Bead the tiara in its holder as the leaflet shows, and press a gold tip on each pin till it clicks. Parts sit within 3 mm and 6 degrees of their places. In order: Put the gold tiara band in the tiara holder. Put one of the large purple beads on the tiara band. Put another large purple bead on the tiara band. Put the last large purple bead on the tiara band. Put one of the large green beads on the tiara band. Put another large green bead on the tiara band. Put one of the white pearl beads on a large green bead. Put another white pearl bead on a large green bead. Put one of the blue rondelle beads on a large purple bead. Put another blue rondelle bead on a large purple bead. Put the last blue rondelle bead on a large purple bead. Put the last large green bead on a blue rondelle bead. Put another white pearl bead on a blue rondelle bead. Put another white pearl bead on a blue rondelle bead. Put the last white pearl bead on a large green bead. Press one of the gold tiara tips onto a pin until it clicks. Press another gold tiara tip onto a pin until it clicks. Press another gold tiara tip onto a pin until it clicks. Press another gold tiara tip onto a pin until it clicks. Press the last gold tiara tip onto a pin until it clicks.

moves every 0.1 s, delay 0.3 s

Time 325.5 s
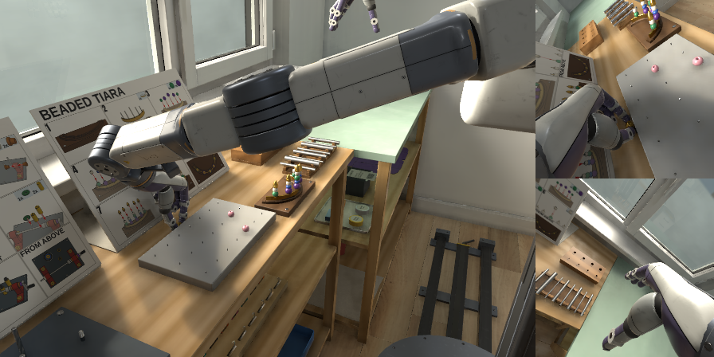C526 R555531537500600500411500545096t515488623i521606624m504606625r487607622l472604602e648503566 L450616434506600497456500410001t515465624i516441626m506456573r491460565l479461559e497539378

hold
L499495499
L499488499
L499479499e497485489
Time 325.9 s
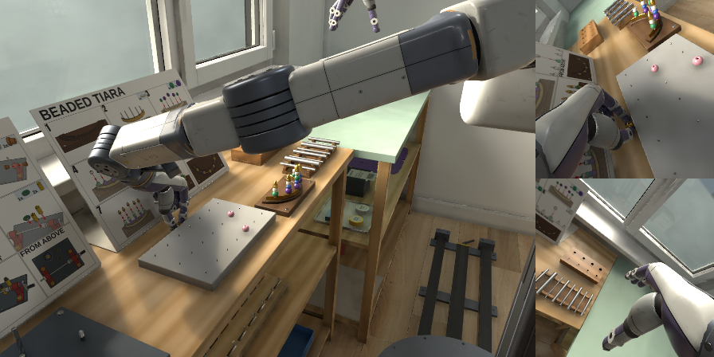C526 R555531537500600500411500545096t515488623i521606624m504606625r487607622l472604602e648503566 L450616434506600497456500410001t515465625i516442625m506456570r490459563l478461557e497539378

L500477498500499501500
L502482496500497502500
L503490494500493504500
L504495492500489506500
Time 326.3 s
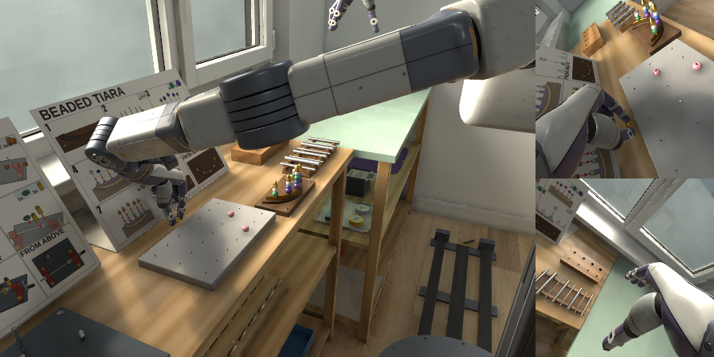C526 R555531537500600500411500545096t515488623i521606624m504606625r487607622l472604602e648503566 L449609434506600497457499410001t515465625i516442625m506456570r490459563l478461557e497535374

L504497492500486509500
L506498490500485510500
L507499490500484510500
L507499489499484510500
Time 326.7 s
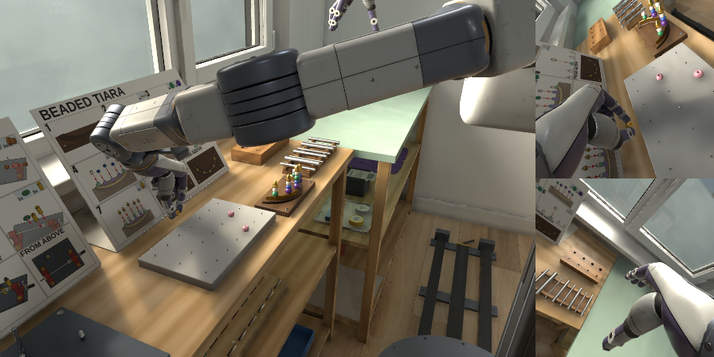C526 R555531537500600500411500545096t515488623i521606624m504606625r487607622l472604602e648503566 L450607431499600496469496405001t515465625i516442625m506456570r490459563l478461557e498531361

L507499489499483510500e509483472
L506499489500484510500e509481475
L507499489500484510500
L507499489500484510500
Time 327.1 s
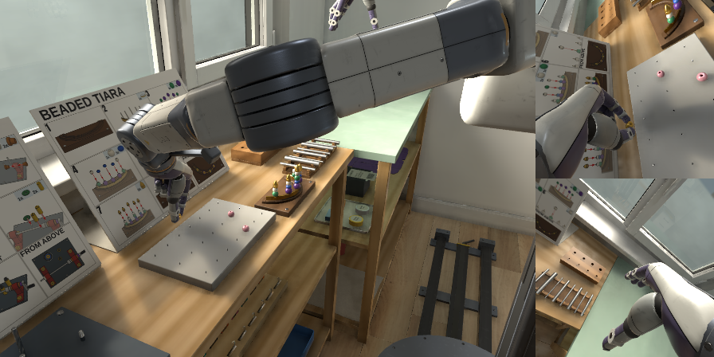C526 R555531537500600500411500545096t515488623i521606624m504606625r487607622l472604602e648503566 L452606427487599494488492401001t515465625i516442625m506456570r490459563l478461557e501528351

L507499489499484510500
L507500489499484510500
L507500490499484510500
L506501489500483510500
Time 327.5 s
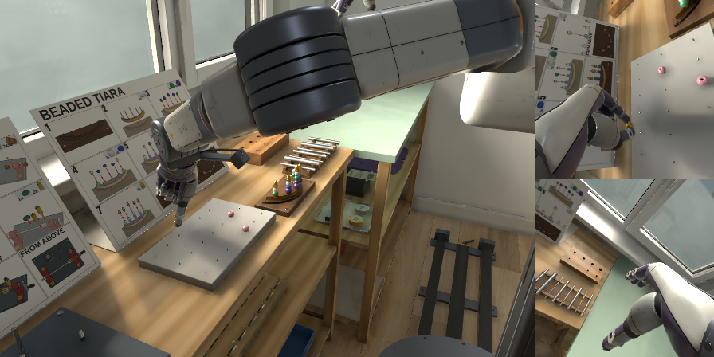C526 R555531537500600500411500545096t515488623i521606624m504606625r487607622l472604602e648503566 L454606423476597490510492401001t515465625i516442625m506456570r490459563l478461557e504521342

L505500490500483510500
L504500491499483510500
L503500494499485510500
L502501496499486509500
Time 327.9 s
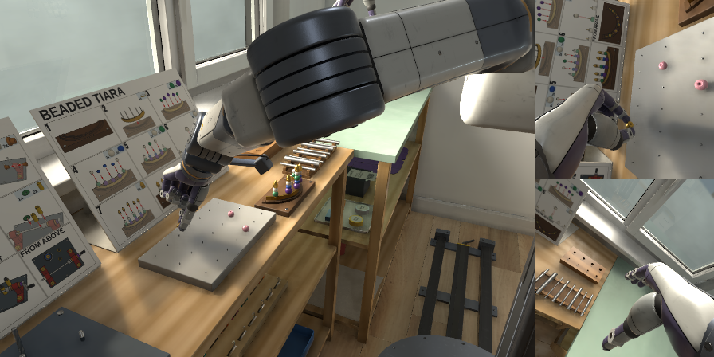C526 R555531537500600500411500545096t515488623i521606624m504606625r487607622l472604602e648503566 L457606418466592482535494407001t515465625i516442625m506456570r490459563l478461557e509522335

L502502497500488508500t501496499i501503500r500500499l501499499
L502504496500493505500
L503509494
L502512494
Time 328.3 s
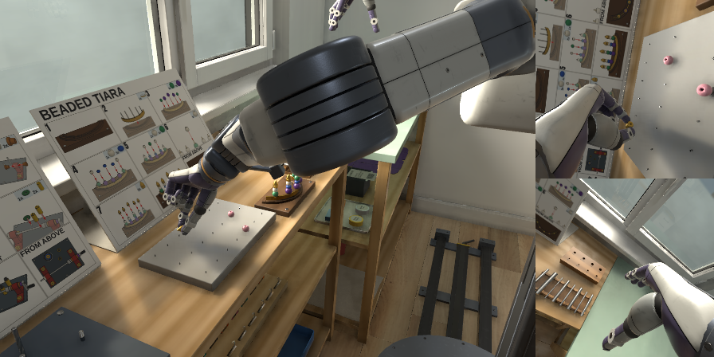C526 R555531537500600500411500545096t515488623i521606624m504606625r487607622l472604602e648503566 L457606416460588475551498414001t515465625i516442625m506456570r490459563l478461556e510526334

L502514496
hold
L500504500
hold
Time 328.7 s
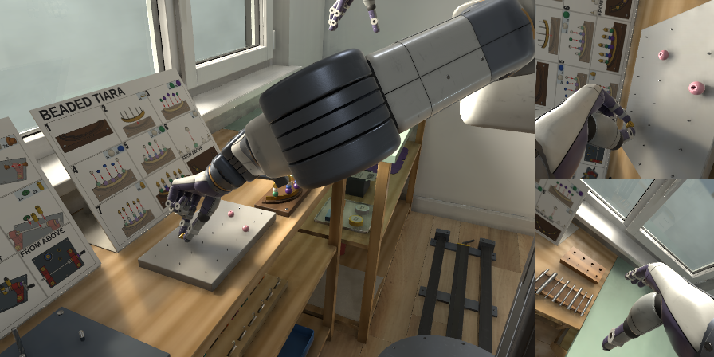C526 R555531537500600500411500545096t515488623i521606624m504606625r487607622l472604602e648503566 L458609414458587473554500416001t515465625i516442626m506456570r490459562l479460556e511529334

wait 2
L500501500499499502500
L500501500498499503500
L501502501498500504500
L501502501498500503500i500503499
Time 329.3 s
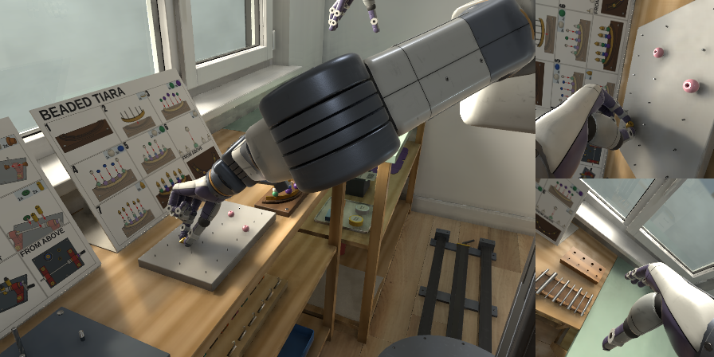C526 R555531537500600500411500545096t515488623i521606624m504606625r487607622l472604602e648503566 L458611413458587473554500416001t515465625i516442626m506456570r490459562l479460556e511530335

Lt500499500i500501500
L500501500t500501500i500499500
Lt500503500i500496500
Lt500505500i500494500
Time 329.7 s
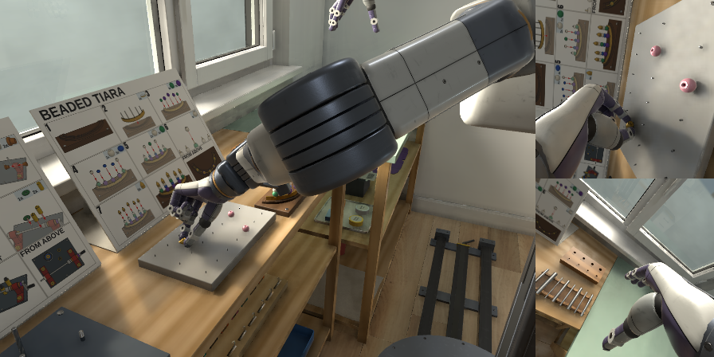C526 R555531537500600500411500545096t515488623i521606624m504606625r487607622l472604602e648503566 L458611414455584471555500416001t515465625i516442626m506456570r490459562l479460556e510531335

Lt500506499i499492499m500500502r500500502l500500502
Lt500503500l500501502
Li498494500m500500502r500500502l500501503
Li499500500m500500502r500500502l500500502
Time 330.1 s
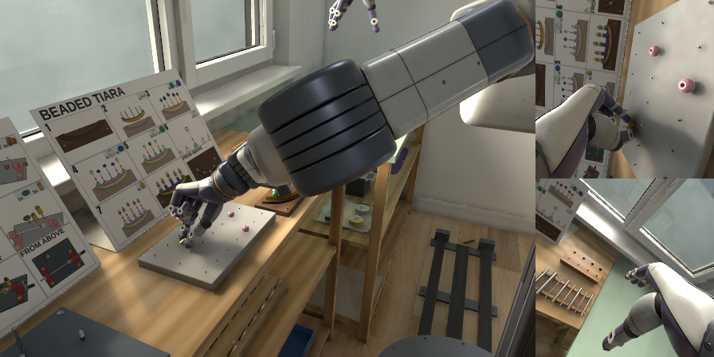C526 R555531537500600500411500545096t515488623i521606624m504606625r487607622l472604602e648503566 L458611413454584470555500416005t515468625i516440626m506456570r490459562l479460556e510531336

Lt500498500i499500500r500501502l500500502
Lt500499500i500503500m500500502
hold
Lm500500501
hold
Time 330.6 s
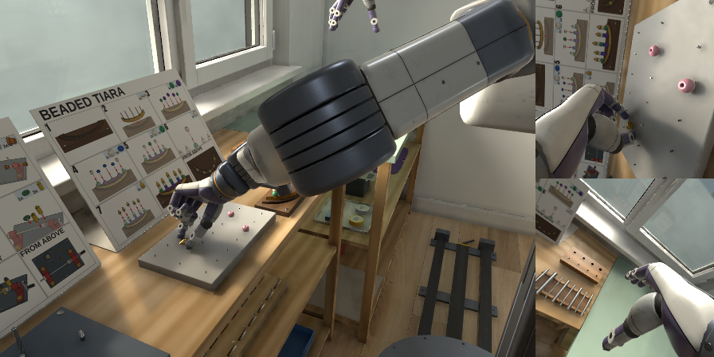C526 R555531537500600500411500545096t515488623i521606624m504606625r487607622l472604602e648503566 L458611413454584470555500416010t515470625i515434625m506456574r490460566l478461560e510531336

L500499499502500497500
L499497499506500491500
L497496498509500486500e501485494
L496497498511500483500
L496498497511500483500
